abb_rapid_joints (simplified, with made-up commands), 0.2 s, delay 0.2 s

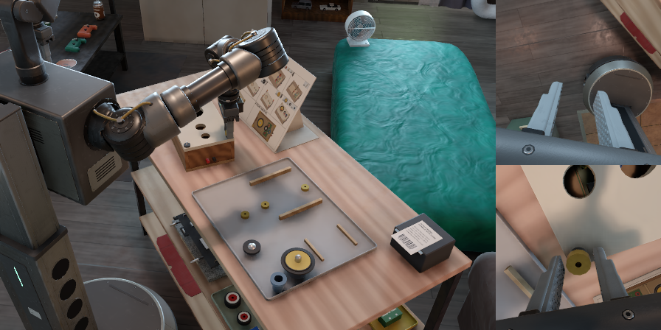R joints 115 34 -126 111 -63 12 -148, 501 -271 918, 0 0 -100, 76 65 0, 33. L joints 144 56 -131 125 -80 26 -30, 402 399 1052, 0 0 -100, -3 -100 0, 36. Torso joints 694. Base. Camera -653 -958 1892, 68 36 -64, 48 -88 1
T_ROB_R: MoveAbsJ [114.5,33.7,-125.8,110.5,-63.0,11.5,-147.6], v10, fine, tool0;
T_ROB_R: g_MoveTo 33.2;
T_ROB_L: MoveAbsJ [144.0,56.1,-130.8,125.5,-79.8,26.1,-30.4], v10, fine, tool0;
T_ROB_L: g_MoveTo 36.4;
Set_torso [694.2];
Set_base [0.0,0.0,0.0];

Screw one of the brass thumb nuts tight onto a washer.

T_ROB_R: MoveAbsJ [114.6,33.7,-125.9,110.5,-62.9,11.6,-149.0], v10, fine, tool0;
T_ROB_R: g_MoveTo 25.2;
